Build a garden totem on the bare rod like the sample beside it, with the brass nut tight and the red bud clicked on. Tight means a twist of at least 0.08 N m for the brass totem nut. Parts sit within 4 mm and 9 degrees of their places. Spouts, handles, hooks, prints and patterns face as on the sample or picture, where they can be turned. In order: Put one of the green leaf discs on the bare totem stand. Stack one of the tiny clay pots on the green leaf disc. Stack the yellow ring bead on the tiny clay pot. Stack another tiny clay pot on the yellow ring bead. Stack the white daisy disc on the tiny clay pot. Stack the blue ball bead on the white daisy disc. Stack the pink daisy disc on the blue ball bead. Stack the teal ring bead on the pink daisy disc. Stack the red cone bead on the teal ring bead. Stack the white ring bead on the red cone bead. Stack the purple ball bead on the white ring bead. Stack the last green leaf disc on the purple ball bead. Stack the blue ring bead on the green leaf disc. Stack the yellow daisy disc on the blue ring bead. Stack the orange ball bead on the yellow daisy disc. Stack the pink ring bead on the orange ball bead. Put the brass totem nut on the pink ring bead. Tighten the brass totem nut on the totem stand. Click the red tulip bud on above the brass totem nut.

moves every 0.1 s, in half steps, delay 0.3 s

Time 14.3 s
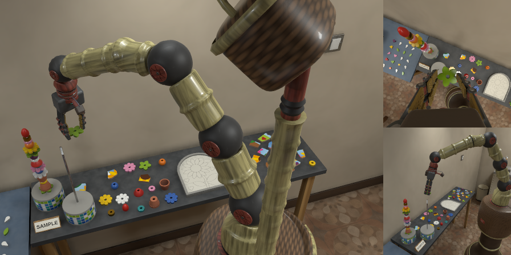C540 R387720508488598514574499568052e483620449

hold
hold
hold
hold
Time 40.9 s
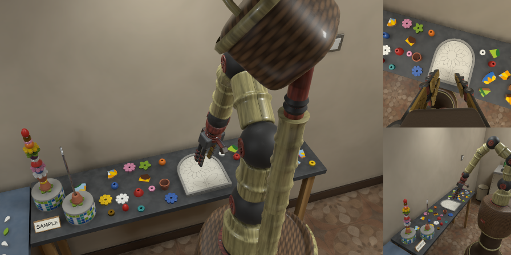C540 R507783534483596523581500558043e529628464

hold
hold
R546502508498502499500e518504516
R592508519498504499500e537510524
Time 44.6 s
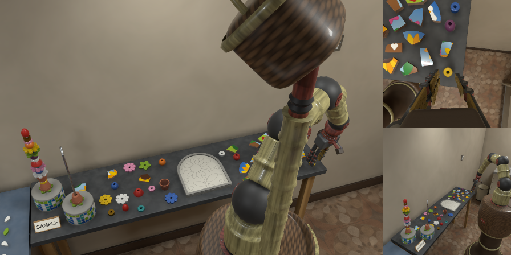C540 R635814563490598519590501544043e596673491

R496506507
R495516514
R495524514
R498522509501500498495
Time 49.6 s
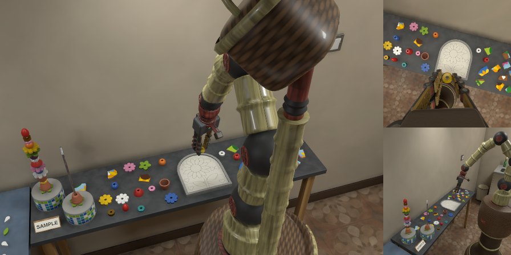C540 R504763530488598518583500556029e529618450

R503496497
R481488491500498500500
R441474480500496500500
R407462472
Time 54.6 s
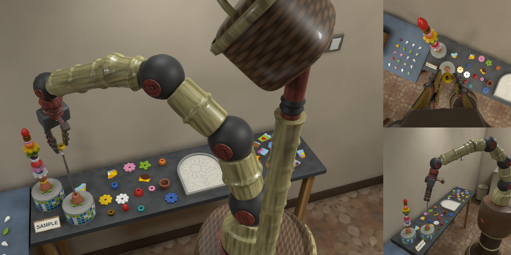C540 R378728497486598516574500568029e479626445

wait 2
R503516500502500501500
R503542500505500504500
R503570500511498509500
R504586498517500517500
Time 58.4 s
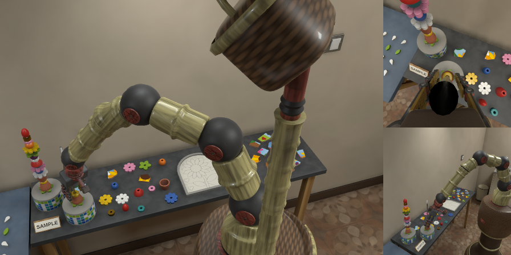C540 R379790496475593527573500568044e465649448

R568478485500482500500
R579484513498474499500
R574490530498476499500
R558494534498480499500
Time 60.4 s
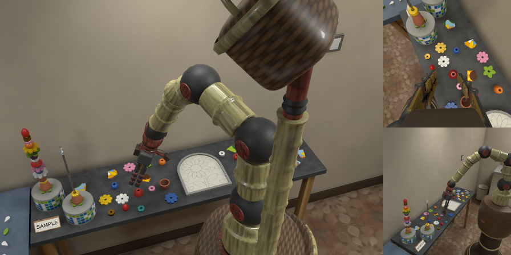C540 R442794520465594502506501600057e505648467

R569540534503478497500
R545532521501482498500
R525522508501488498500
R510510501501494498500
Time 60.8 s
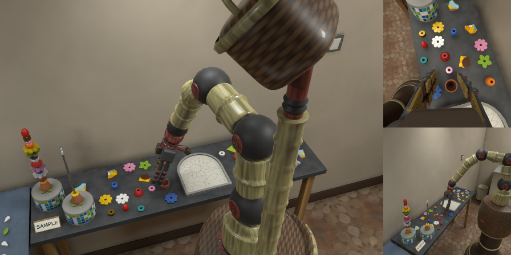C540 R461803529465594495486501599057e512656477

hold
hold
hold
hold
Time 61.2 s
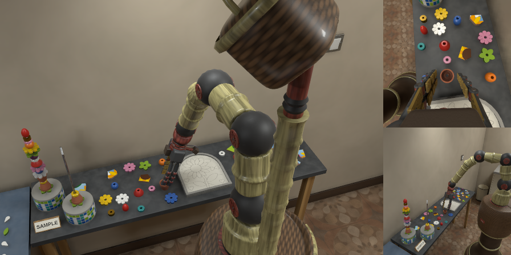C540 R465808532466594492479501598057e513659480

hold
R500496497
hold
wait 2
R498510496
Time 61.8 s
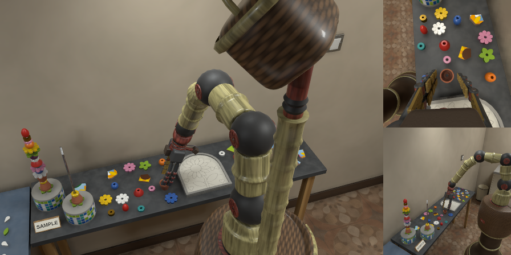C540 R465808532466594493479500598057e512659480

R495524496
R497530495
R497526497502500501495
R500520497
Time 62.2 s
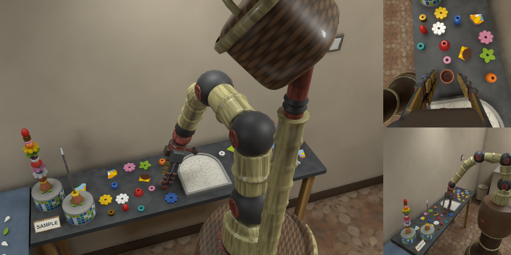C540 R465810531467594492479500598057e512659480

R503514497
R501504498501500498500
hold
hold
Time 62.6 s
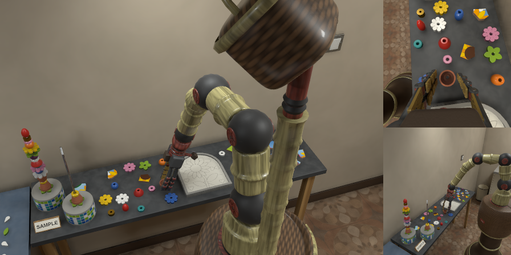C540 R464816531466594493479500598057e511664482

hold
R503496497500500500481
hold
hold
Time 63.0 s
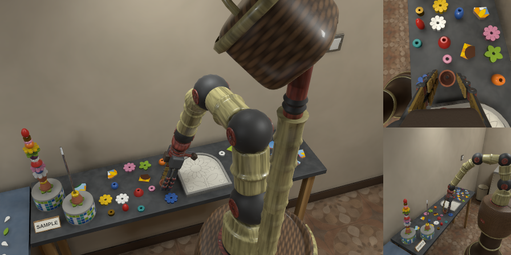C540 R464816531467594493479500598052e510665482

hold
hold
hold
hold
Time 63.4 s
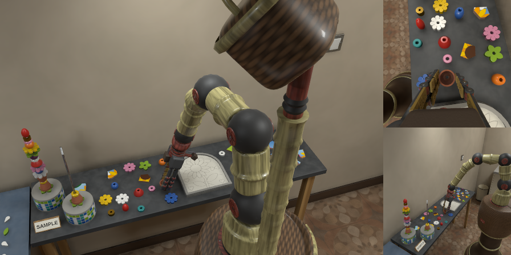C540 R464816531467594493479500598043e511664482

R497476497502504501500
R490450494502508501500
R468428485500514500500
R447420475498518499500
R436414473500520500500
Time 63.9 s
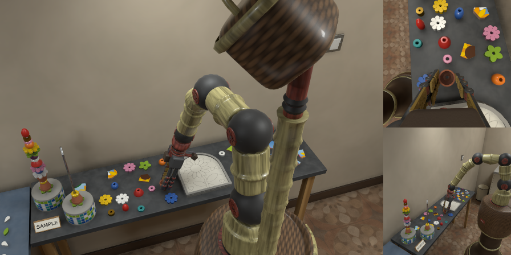C540 R464815531467594493480500598043e511663481

R434410472499520502500
R437406472499520502500
R440404474499522502500
R446400477499524502500
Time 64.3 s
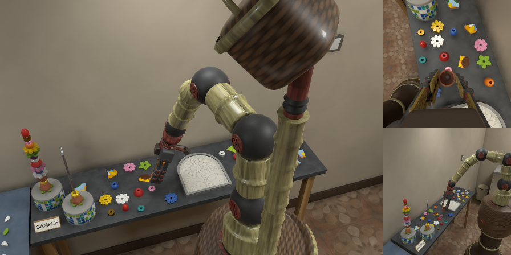C540 R452797526466594499495499600043e508648469

R450396478499526502500
R453394478499528502500
R454396476498528499500
R452398476498528499500
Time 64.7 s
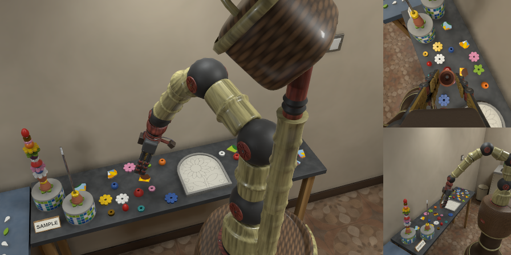C540 R440777522466594505512499599043e507634459

R444402475500528500500
R438408470499528502500
R430412468499526502500
R425418467499524502500
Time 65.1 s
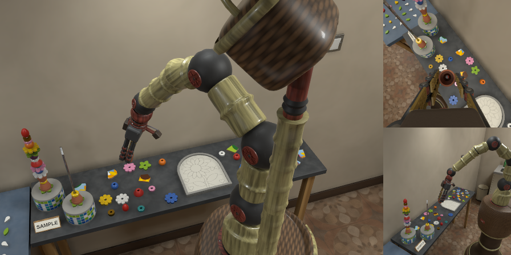C540 R429755517468594511532499595043e508624449

R421424466500522500500
R417432462500522500500
R414436462500522503500
R412440461500520503500
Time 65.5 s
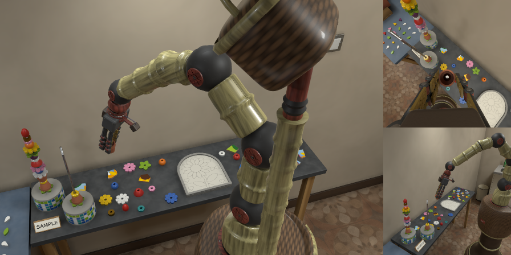C540 R414737510471594517549500587043e505619443

R412444461499518502500
R414454462499518502500
R423466467500518503500
R444484475500518503500
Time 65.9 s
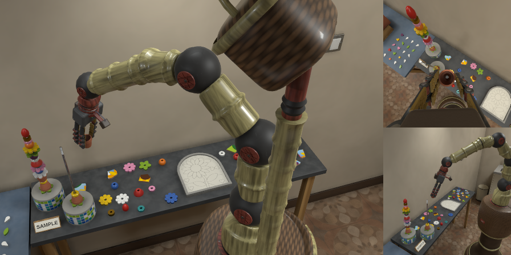C540 R395725502474594522562499578043e496620440

R466496484500514503500
R488500492
hold
R504496501
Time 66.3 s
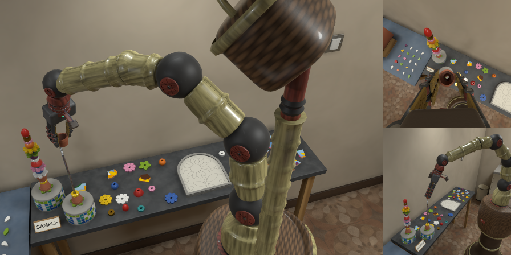C540 R380720496477594525572499569043e488623440

R503498503500502500500
R502498501
hold
hold
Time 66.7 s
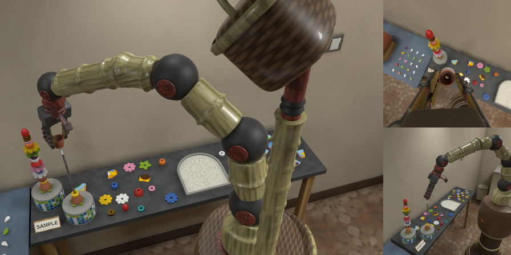C540 R379720496476594525573500568043e487623440

hold
R506496502
R506496502
hold
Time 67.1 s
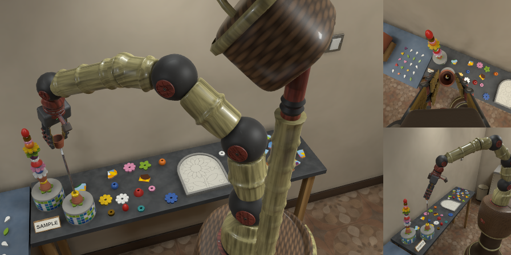C540 R378720496477594526574500568043e487623439

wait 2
R502498501
R503502503
R503504503
R503506500
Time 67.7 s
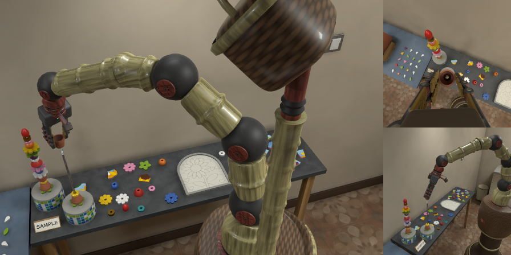C540 R379720496477594526574500568043e487623440

R503504500
R503504500
R503504500
R503506500
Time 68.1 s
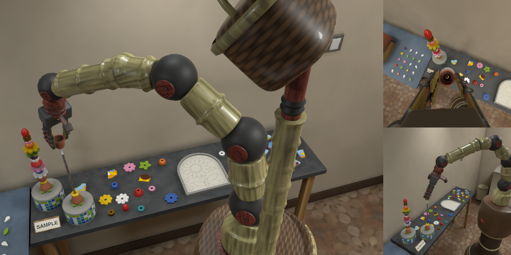C540 R379721496477594525574500568043e487624440

R503506500
R503504500
hold
R504498501
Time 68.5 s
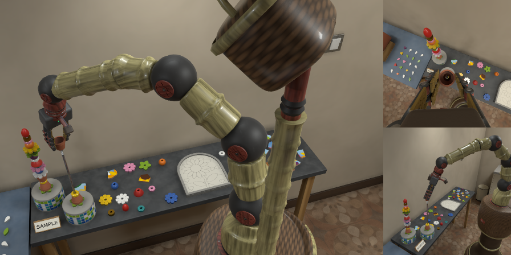C540 R379723496477594526574500568043e487624440

hold
hold
R503522500
R501550498
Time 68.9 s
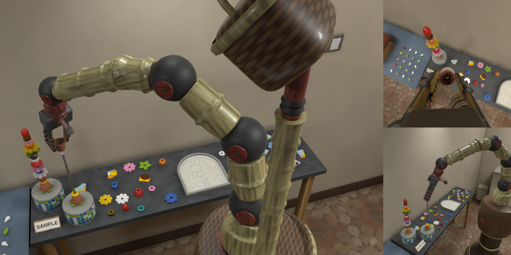C540 R379724496477594526574500568043e487624440

R501578498502500501500
R503586500503500503500
R506594500502498504500
R504592498502498504500
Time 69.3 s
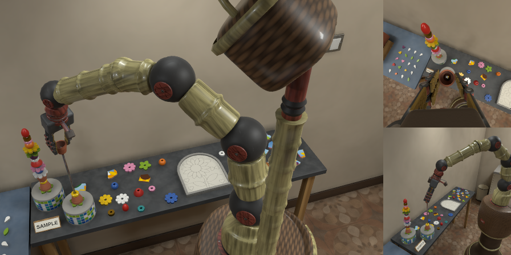C540 R379731496477594526574500568043e484627441

R503592500
R503594500
R503594500
R503592500
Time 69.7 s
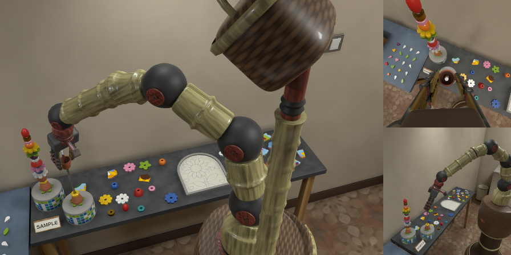C540 R379749496475593527573500568043e480632443

R504580498
R504568498
R503548500
R504534501
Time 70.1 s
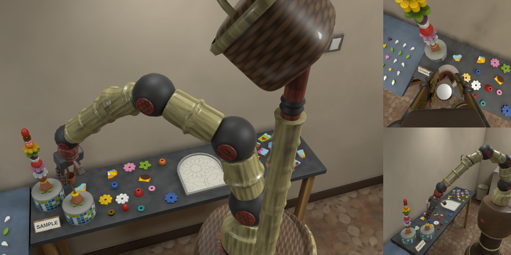C540 R379772496475593527573500568043e471643446

R503514500
R503502500500500500515
R503496500
R503496500
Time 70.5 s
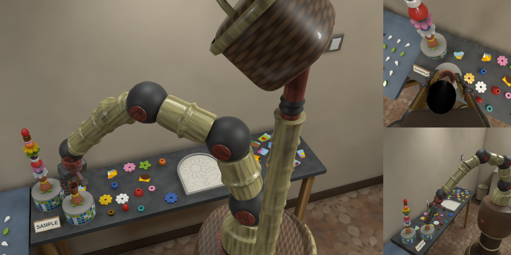C540 R379783496475593527573500568043e468648447

hold
hold
hold
hold
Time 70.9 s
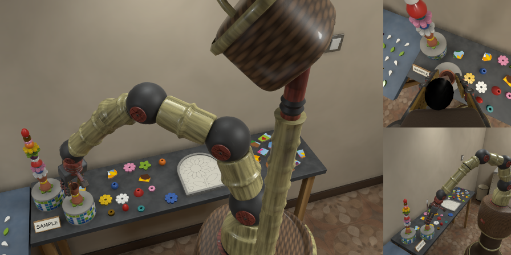C540 R379783496475593527573500568049e468648447

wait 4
R500498500
hold
hold
hold
R521486482
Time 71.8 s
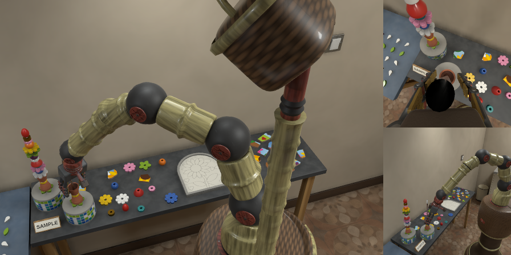C540 R379783496475593527573500568058e468648447

R540476460500502500509
R553470448500510500500
R556472448498518499500
R550480461498528499500
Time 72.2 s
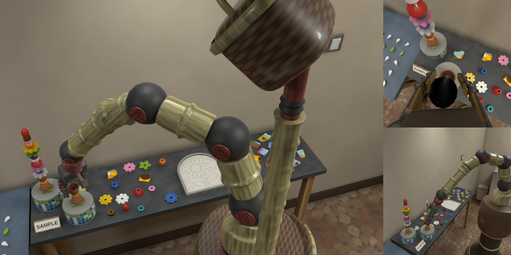C540 R380783495475593527573500568058e469647447

R543488479497534497500
R540496490497538497500
R540496497497540497500
R538498502497538497500
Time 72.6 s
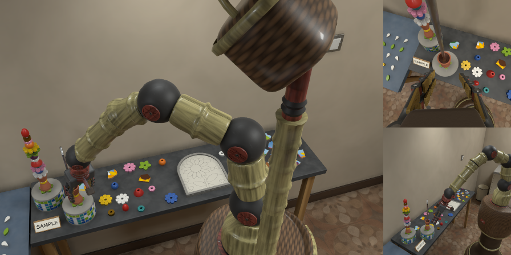C540 R392777484479593530583500556067e478640439

R536500508497538500500
R536502513497538500500
R535504515497538500500
R534506519496538499500
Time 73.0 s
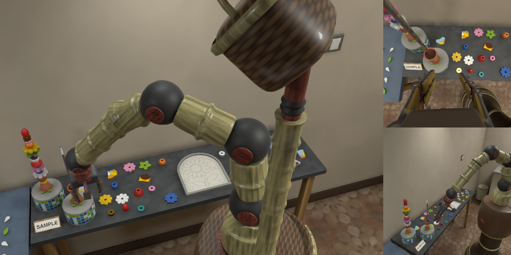C540 R399777483490594532595500530067e479640437

R534508522496538499500
R531508525497538500500
R531510525498538499500
R529510528497538500500
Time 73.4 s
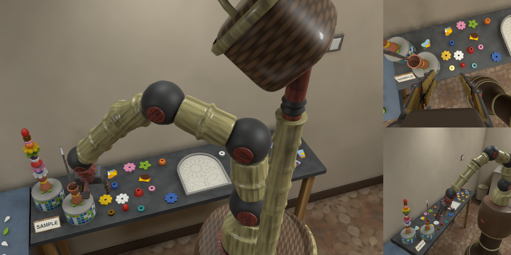C540 R406779486498595532600500506067e479641439

R525510530497538500500
R525514530497538500500
R523516531499538502500
R522516533499538502500
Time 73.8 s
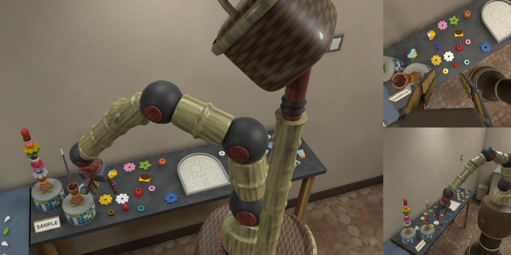C540 R412782492508596529596500474067e478644444

R521518531497538503500
R518520531497538503500
R516522530499538502500
R511524530499538502500
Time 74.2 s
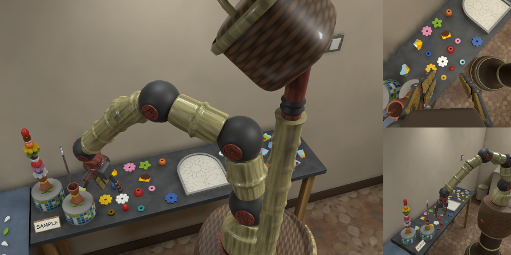C540 R417786499515596524585500447067e475648450

R509526529497538503500
R508526528499538504500
R506528527500536503500
R506530524500536503500
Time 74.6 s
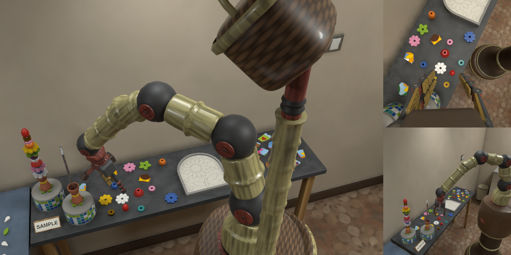C540 R419791505519597517567499425067e473654457

R502532523499538504500
R499534520499538504500
R500536518500538503500
R498536514500538503500
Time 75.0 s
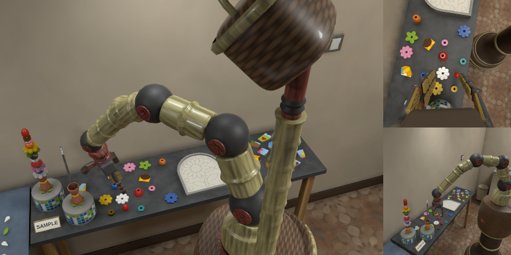C540 R420798511521597510543500410067e470660463

R498534511499538504500
R499532507502534504500
R497530503502530504500
R497522500500524503500
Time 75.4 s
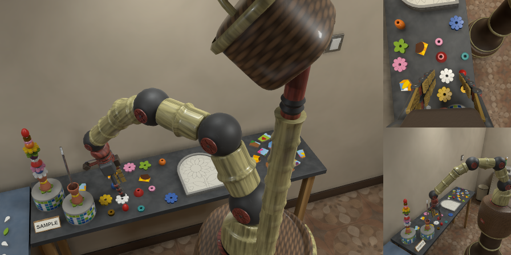C540 R419805515521598504519500402067e468667468

R500514500500518503500
hold
hold
hold
